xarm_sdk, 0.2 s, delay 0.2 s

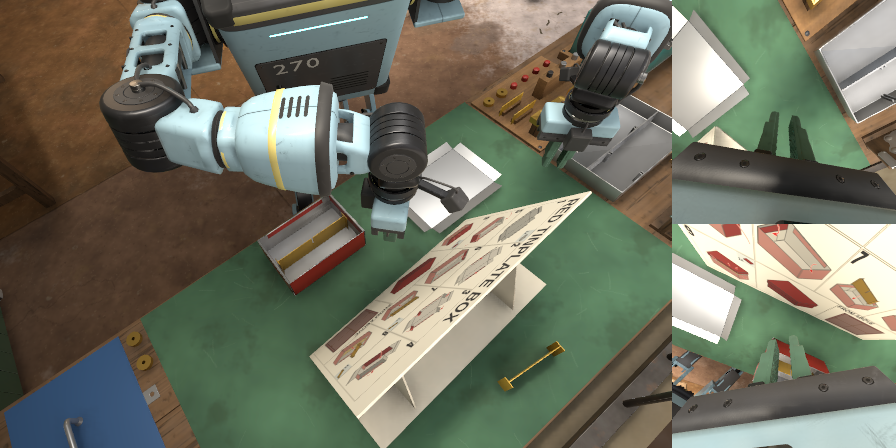R 492 50 161, 0 -1 -100, 93 -38 0, 16. L 385 398 104, -1 0 -100, 38 92 0, 16. Base. Camera 795 -40 725, -51 0 -86, 17 98 -10
right.set_servo_cartesian([491.8, 50.2, 161.4, 180.0, 0.4, 67.8])
right.set_gripper_position(124)
left.set_servo_cartesian([385.0, 398.3, 103.8, -179.9, -0.5, 157.5])
left.set_gripper_position(121)
base.move(0.0, 0.0, 0.0)

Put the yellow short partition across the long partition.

right.set_servo_cartesian([491.7, 49.5, 161.5, 180.0, 0.4, 67.8])
left.set_servo_cartesian([384.9, 397.7, 104.1, -179.9, -0.5, 157.5])
base.move(7.7, 33.6, -3.5)
